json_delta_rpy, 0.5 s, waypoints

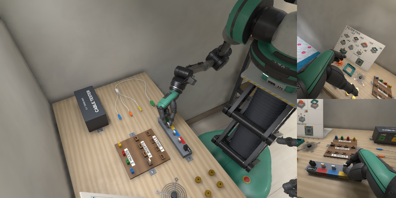R 467 -185 39, 24 55 -80, 94 -33 5, 0, tips 17 49 121, 16 59 126, 7 45 63, -10 43 56, -22 41 51. L 470 194 283, 45 -66 -60, -81 -59 4, 96, tips 15 12 123, 21 -106 124, 4 -106 125, -13 -107 122, -28 -104 102. Base. Camera 847 171 737, -42 -55 -73, -78 63 -2

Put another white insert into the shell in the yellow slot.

{"right": {"position": {"x": -1.2, "y": 0.3, "z": -10.5}, "rotation": {"roll": 0.0, "pitch": 0.6, "yaw": 0.0}, "thumb": {"thumb_x": 1.4, "thumb_y": 28.0, "thumb_z": -16.9}, "index": {"index_x": 11.5, "index_y": -49.7, "index_z": -36.0}, "middle": {"middle_x": 0.0, "middle_y": 0.0, "middle_z": 0.3}, "ring": {"ring_x": -0.1, "ring_y": 0.2, "ring_z": 0.6}, "little": {"little_x": 0.3, "little_y": 0.0, "little_z": 0.1}}, "left": {"position": {"x": 0.9, "y": -0.5, "z": -0.1}}, "base": {"forward": 0.1, "left": -0.1, "turn_left": 0.0}}
